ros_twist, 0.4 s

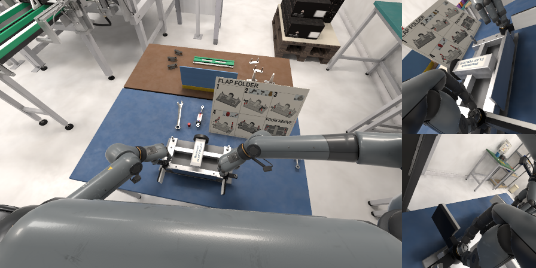R 328 -89 89, -1 5 -100, -38 92 5, 0, tips 13 34 123, 25 59 125, 6 44 68, -13 40 60. L 359 189 89, 4 -4 -100, -61 79 -6, 0, tips 13 -35 123, 25 -59 124, 6 -44 69, -13 -40 61. Base. Head 4 60. Camera 115 4 777, 50 3 -87, 7 -100 0

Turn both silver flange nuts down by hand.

right_twist: {linear: {x: -0.003, y: 0.000, z: 0.000}, angular: {x: 0.02, y: 0.01, z: -1.21}}
right_gripper: {position: 0.000}
right_thumb: {thumb_x: 0.003, thumb_y: 0.001, thumb_z: 0.000}
right_index: {index_x: 0.000, index_y: 0.000, index_z: 0.000}
right_middle: {middle_x: 0.000, middle_y: 0.000, middle_z: -0.008}
right_ring: {ring_x: 0.000, ring_y: 0.003, ring_z: -0.005}
left_twist: {linear: {x: 0.003, y: -0.002, z: 0.000}, angular: {x: 0.01, y: 0.00, z: -1.17}}
left_gripper: {position: 0.000}
left_thumb: {thumb_x: 0.000, thumb_y: 0.000, thumb_z: 0.000}
left_index: {index_x: 0.000, index_y: -0.003, index_z: 0.001}
left_middle: {middle_x: 0.000, middle_y: 0.000, middle_z: -0.007}
left_ring: {ring_x: 0.000, ring_y: -0.003, ring_z: -0.007}
cmd_vel: {linear: {x: 0.000, y: 0.000}, angular: {z: 0.000}}
head: {pan: 0.00, tilt: 0.00}
